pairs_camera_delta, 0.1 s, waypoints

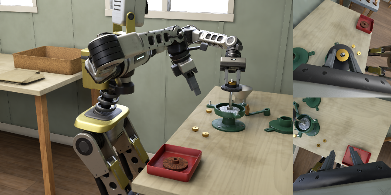R 171 -30 1216, 42 84 36, 16 32 -93, 46. L 374 -64 1508, -14 89 -43, -98 -7 18, 37. Base. Camera 1425, 0 -95 -32

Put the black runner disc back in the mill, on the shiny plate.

R: position x=+0 y=+0 z=+0 rotation rx=-0.2 ry=-0.3 rz=-0.7 | L: position x=+0 y=+67 z=+23 rotation rx=-0.1 ry=+0.0 rz=+0.0 grip=-11 | base forward=+0 left=+0 turn_left=+0.0
